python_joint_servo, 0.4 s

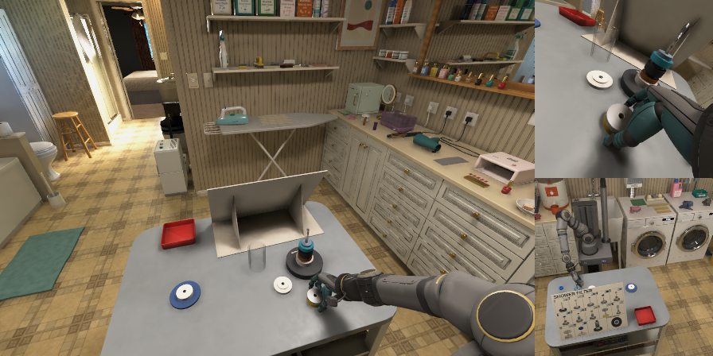R joints 91 34 59 132 40 14 -74, 410 -92 873, 0 34 -94, 100 2 0, 38, tips 12 5 105, 12 74 105, 5 37 59. Torso joints 541. Base. Camera 27 138 1537, 84 -19 -51, -22 -98 0
arm.servo_j([1.581, 0.592, 1.028, 2.300, 0.698, 0.244, -1.284])
arm.gripper.move(0.038)
arm.move_thumb(0.012, 0.005, 0.105)
arm.move_index(0.012, 0.074, 0.105)
arm.move_middle(0.005, 0.037, 0.059)
torso.move(0.541)
base.move(0.000, 0.000, 0.000)

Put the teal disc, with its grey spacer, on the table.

arm.servo_j([1.590, 0.562, 1.040, 2.299, 0.705, 0.267, -1.269])
arm.gripper.move(0.039)
arm.move_thumb(0.013, 0.004, 0.105)
arm.move_middle(0.005, 0.037, 0.061)
